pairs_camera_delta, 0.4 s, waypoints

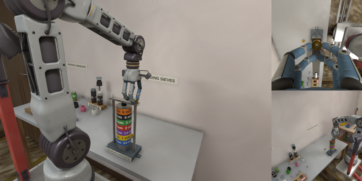R -19 38 747, -3 95 32, -45 28 -85, 25, tips 19 -20 147, 18 21 147, -18 9 143, -18 -8 143. Base. Camera 599, 3 -95 -32

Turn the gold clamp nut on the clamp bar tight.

position x=-2 y=+4 z=-10 rotation rx=+1.0 ry=-34.0 rz=-11.5 grip=+6 thumb thumb_x=+0 thumb_y=-3 thumb_z=-1 index index_x=+0 index_y=+4 index_z=-1 middle middle_x=+0 middle_y=+8 middle_z=+1 ring ring_x=+0 ring_y=-9 ring_z=+1 | base forward=+0 left=+0 turn_left=+0.0
